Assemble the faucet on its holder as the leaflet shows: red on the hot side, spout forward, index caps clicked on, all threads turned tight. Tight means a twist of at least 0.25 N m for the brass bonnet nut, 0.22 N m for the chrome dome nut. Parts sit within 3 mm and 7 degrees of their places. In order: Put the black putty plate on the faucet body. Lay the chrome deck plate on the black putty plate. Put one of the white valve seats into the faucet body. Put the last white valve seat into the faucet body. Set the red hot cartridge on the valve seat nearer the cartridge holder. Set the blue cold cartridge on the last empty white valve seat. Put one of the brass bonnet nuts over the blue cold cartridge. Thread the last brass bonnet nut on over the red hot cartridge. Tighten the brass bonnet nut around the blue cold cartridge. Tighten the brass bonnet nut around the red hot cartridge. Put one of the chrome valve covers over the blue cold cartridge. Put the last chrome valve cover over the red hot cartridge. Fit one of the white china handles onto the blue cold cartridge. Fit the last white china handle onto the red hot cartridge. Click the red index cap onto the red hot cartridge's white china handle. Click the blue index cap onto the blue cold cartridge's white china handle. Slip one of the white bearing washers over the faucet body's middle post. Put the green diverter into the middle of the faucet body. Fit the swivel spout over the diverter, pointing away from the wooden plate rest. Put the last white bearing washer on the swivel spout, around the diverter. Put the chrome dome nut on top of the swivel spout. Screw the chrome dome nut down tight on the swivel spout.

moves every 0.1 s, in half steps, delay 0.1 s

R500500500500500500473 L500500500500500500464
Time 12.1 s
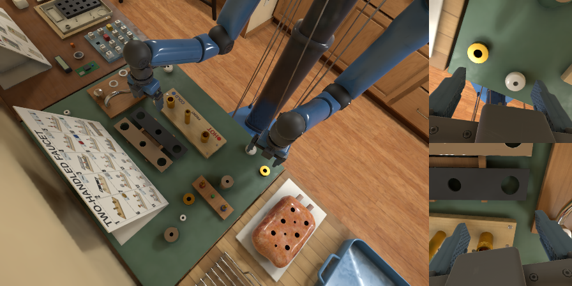C565 R464683367500600500414500551094e527645413 L569683319500600500414500550094e630649365

R505496504499496502500 L508498502499498502500
R513492512497490503500 L519494506497498503500
R528486525496478507500 L542486512494494507500
R545480540494464513500 L570478518491490510500
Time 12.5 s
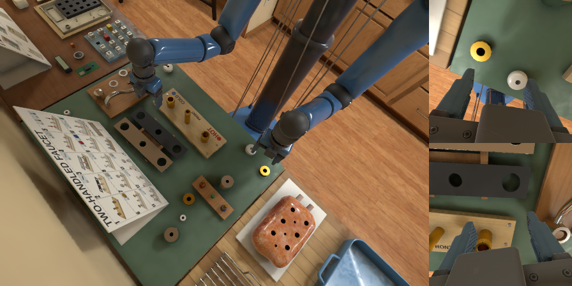C565 R467682370497600498410498543067e531647416 L574682320497600498412499548058e634651368

R555474549493458517500 L585472522488488513500
R556472551493456517500 L587472525488488513500
R546478542496464513500 L569478520490490512500
R530486527499476510500 L545486511494494507500
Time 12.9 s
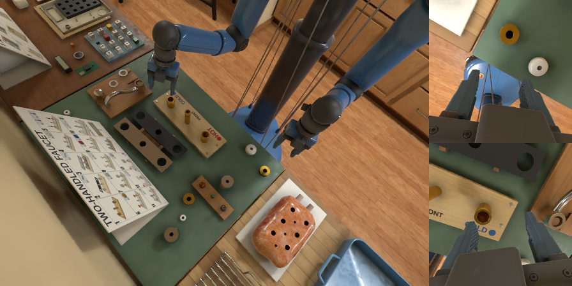C565 R478676380487599491402488514067e546652427 L591676325488599489409493541058e650653381

R511494512501488504500 L522494504497496503500
R501500502500496500500
R498502499
hold
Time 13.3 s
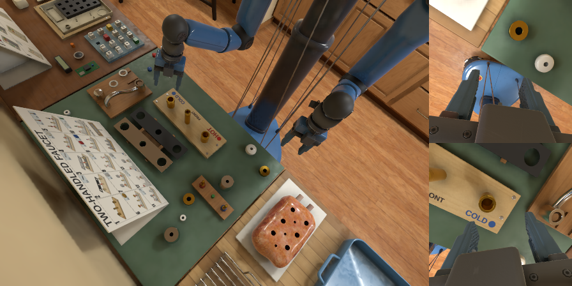C565 R480676382485598490401486508067e548652429 L594676325486598487408492540058e653653384

hold
hold
hold
R500500500 L502500501
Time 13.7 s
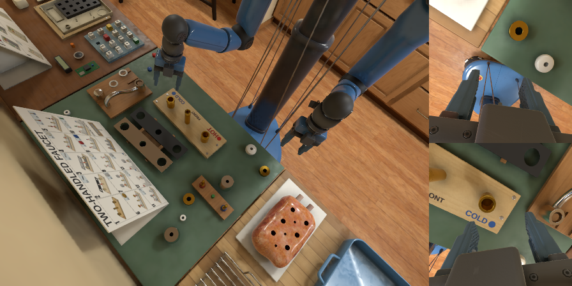C565 R480676382485598490401486508067e548652429 L594676326486598487408493540058e653653384

R500500500
hold
hold
hold
R502494501 L499492502
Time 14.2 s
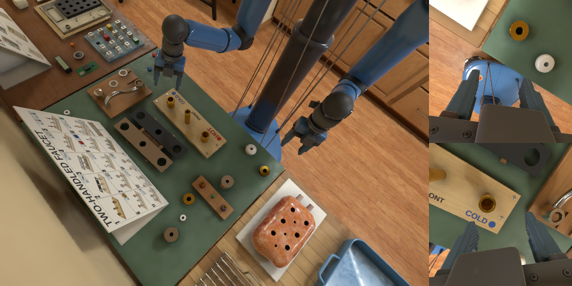C565 R480676382485598490401486508067e548652429 L594676326486598487408493540058e653653384

R500480500e500482500 L500478500e500482500
R500464500e500464500 L500466500e500464500
R500458500e500456500 L500460500e502456501
R502466501e502460501 L502464501e501460502
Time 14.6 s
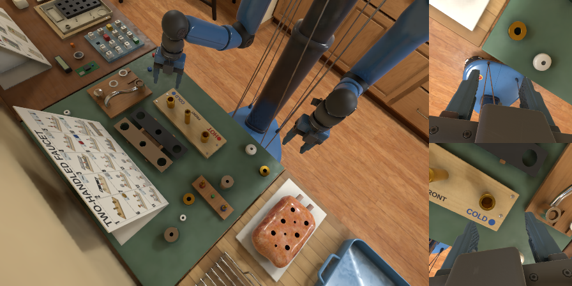C565 R480670382485598490401486508067e548646429 L594670326486598487408493540058e653647384

R500478500e502474501 L502476501e502474501
hold
R500498500
hold
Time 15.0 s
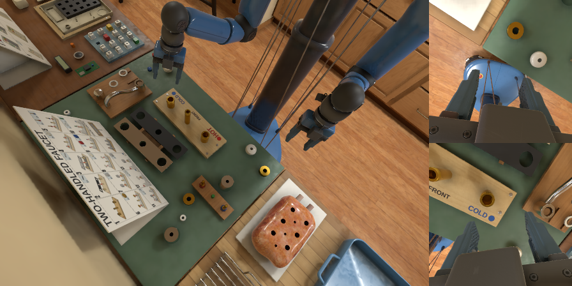C565 R480666382485598490401486508067e548643429 L594666326486598487408493540058e653643384

hold
hold
B501499501
B506494506
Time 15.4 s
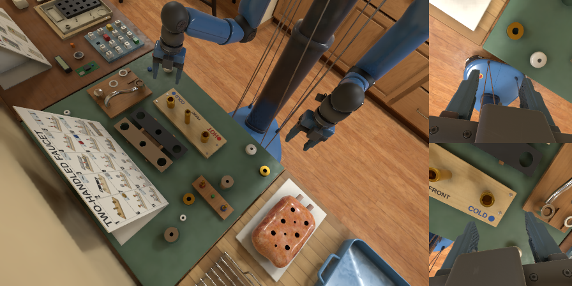C565 R480666382485598490401486508067e548643429 L594666326486598487408493540058e653643384

B513487513
B521479519
B527474524
B531469529
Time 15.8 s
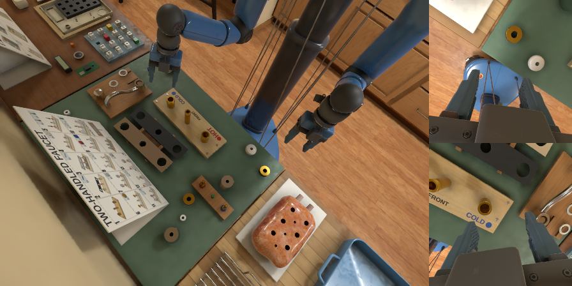C565 R474665374485598489401485504067e537643422 L591666323486598486407492535058e644643383

B534466532
B536465534
B536466534
B535467533
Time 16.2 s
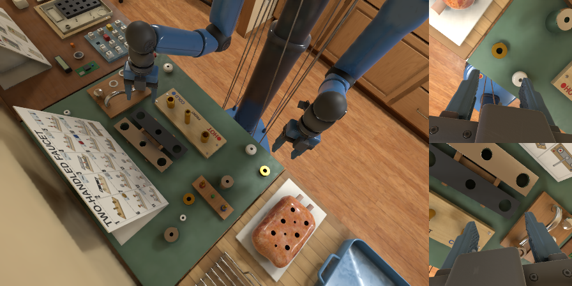C565 R458666354487598488401486494067e517643408 L579666315489598485404493526058e627643380

B532469530
B527474526
B521479520
B514486513
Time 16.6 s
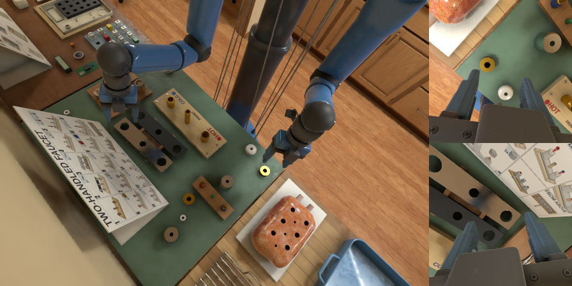C565 R447667335488598487402486485067e502643396 L571666306490598484402493518058e615643377

B507493507
hold
L507498504
hold
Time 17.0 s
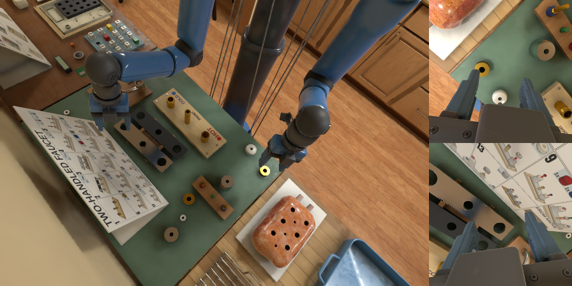C565 R446666331488598487402486484067e500643394 L570666305490598484402493516058e613643376

hold
hold
hold
hold
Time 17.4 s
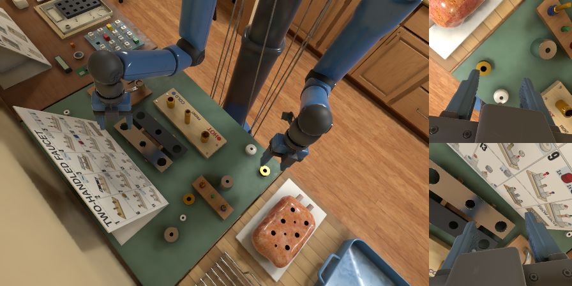C565 R446666331488598486402486484067e500643394 L570666305490598484402493516058e613643376

hold
hold
R512508508502492501500
R525520513504482499500
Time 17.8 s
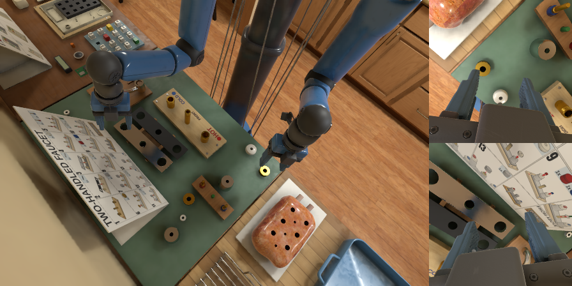C565 R446666332488598486402486483067e501643395 L570666305490598484402493516058e613643376

R547538524509468496500
R569556536514456496500
R583566545516446496500
R587568546514444494500
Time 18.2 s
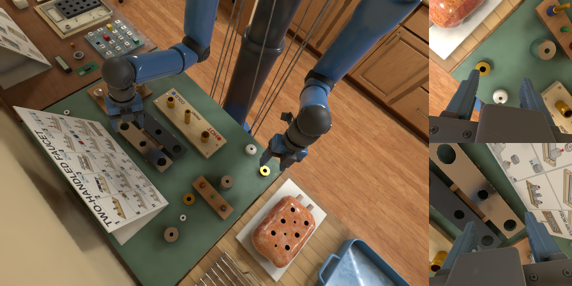C565 R458676338493599492411490456067e509643405 L570666305490598484402493516058e613643376

R576562540512450493500
R560552532510460495500
R534542518506476495500
R514534508503488497500
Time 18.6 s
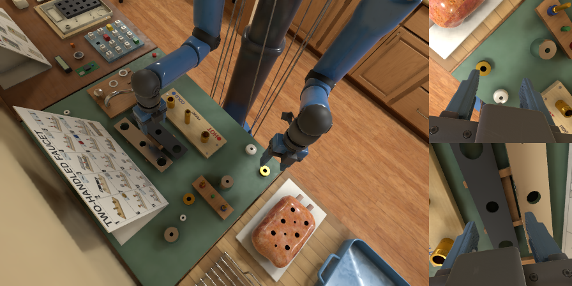C565 R473689346499600500431499428067e514642414 L570666305490598484402493516058e613643376

R505520504
hold
hold
hold
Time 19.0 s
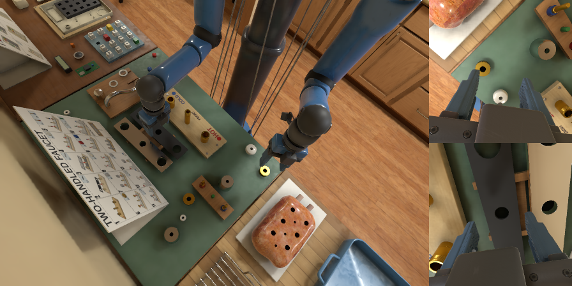C565 R474693347500600500433500426067e515642415 L570666305490598484402493516058e613643376

hold
hold
R497500497
hold
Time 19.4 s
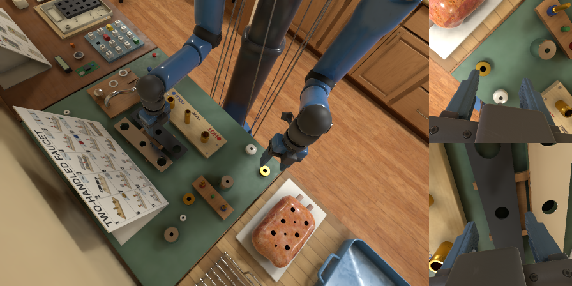C565 R474693347500600500433500426067e515642415 L570666305490598484402493516058e613643376

hold
hold
R500508500
R500520500
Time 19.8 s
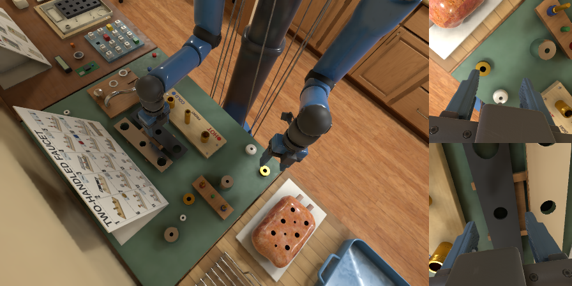C565 R474693346500600500433500426067e514642415 L570666305490598484402493516058e613643376

R500534500
R499542502498498499500
R499534502
R500522500500500500500
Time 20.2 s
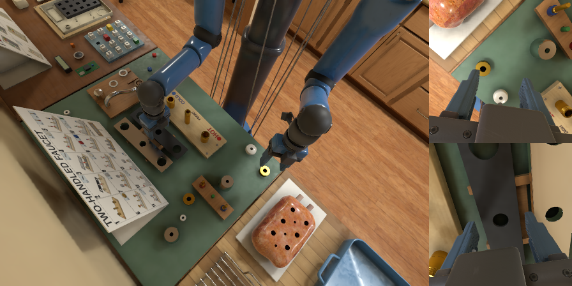C565 R474701346500600500434500425067e515642415 L570666305490598484402493516058e613643376

R500510500
hold
hold
R500500500500500500480
hold
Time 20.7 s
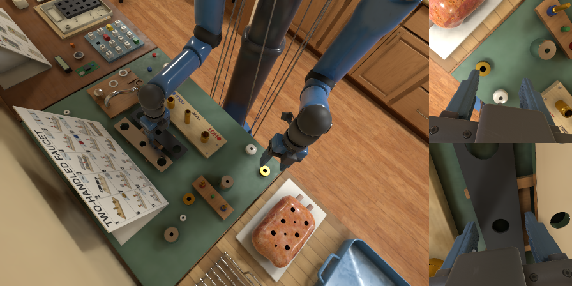C565 R474703346500600500434500425067e515642415 L570666305490598484402493516058e613643376

hold
hold
hold
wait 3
R500486500
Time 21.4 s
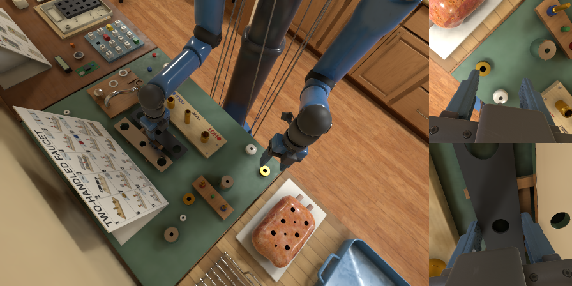C565 R474703346500600500434500425057e515642415 L570666305490598484402493516058e613643376

R500470500
R504458501
R510450501500502500500
R526446503500504500500
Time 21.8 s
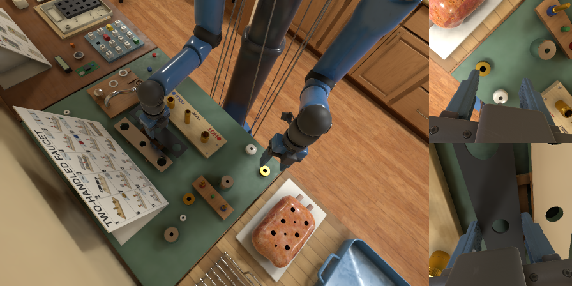C565 R474696346500600500433500425057e515642415 L570666305490598484402493516058e613643376

R542444506500506500500
R552442507501506498500
R554442507501506498500
R544454506500506500500
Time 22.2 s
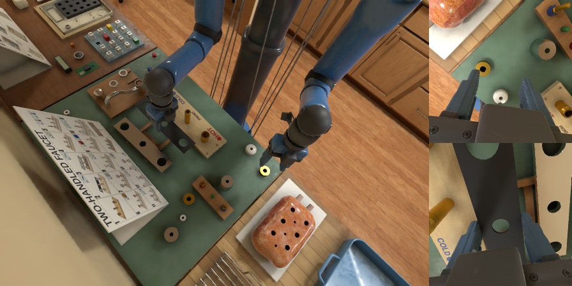C565 R483683347500600500430500428057e514641420 L570666305490598484402493516058e613643376

R528470504
R516484501501502498500
R508492500
R504494501
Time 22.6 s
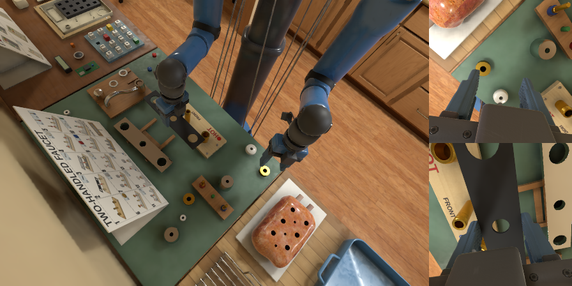C565 R489677348500600500428500430057e513641421 L570666305490598484402493516058e613643376

R502496501
hold
hold
R513500512
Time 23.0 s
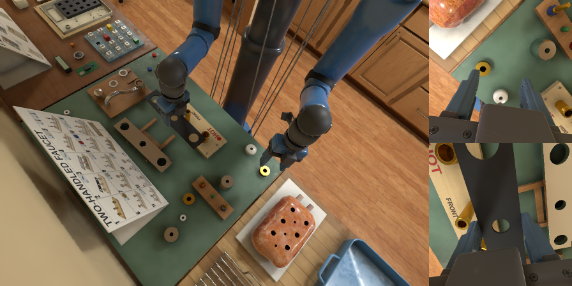C565 R490677348500600500428500430057e513641421 L570666305490598484402493516058e613643376

R526500524
R540502536
R546504544
R539512538
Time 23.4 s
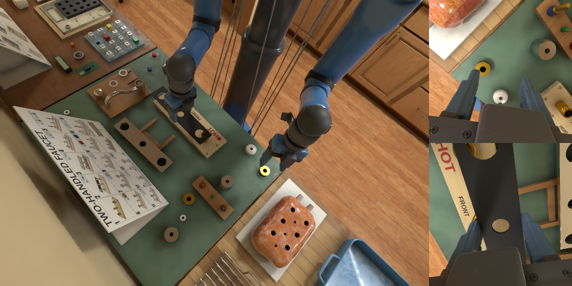C565 R497677356499600500428499430057e513638432 L570666305490598484402493516058e613643376

R526520526
R513522512
R504518501
R500510500
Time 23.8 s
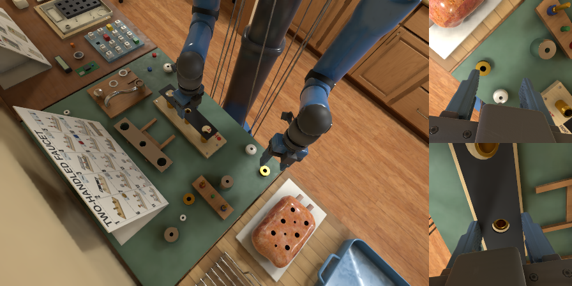C565 R501682359500600500428500430057e512636437 L570666305490598484402493516058e613643376

hold
hold
R500500500
R500502500
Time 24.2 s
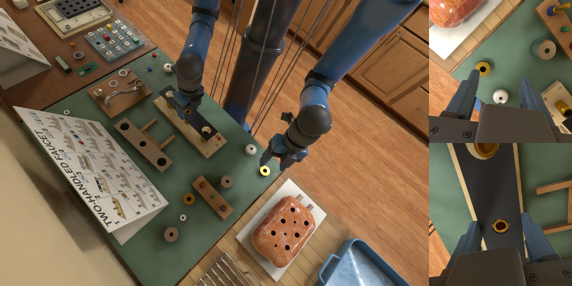C565 R501682359500600500428500430057e512636437 L570666305490598484402493516058e613643376

R500512500
R500524500
R500532500
R500532500
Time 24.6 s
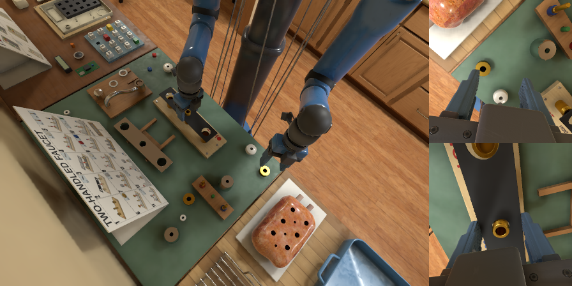C565 R501687359500600500428500430057e512636438 L570666305490598484402493516058e613643376

R500526500
R500516500
R500508500
R500502500
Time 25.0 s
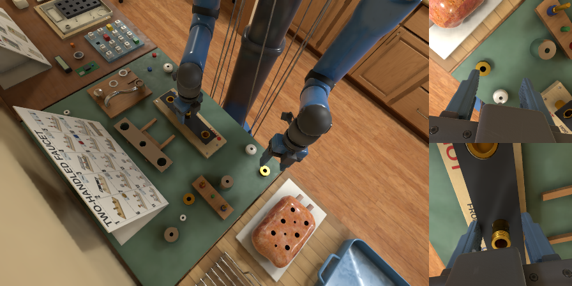C565 R501691359500600500428500430057e512636438 L570666305490598484402493516058e613643376

hold
hold
R500510500
R500524500
R500536500
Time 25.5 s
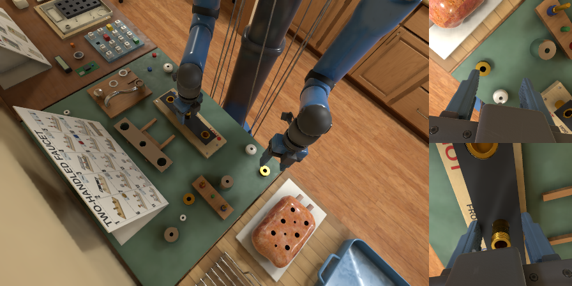C565 R501693359500600500428500430057e512636438 L570666305490598484402493516058e613643376

R500540500
R500532500
R500520500
hold
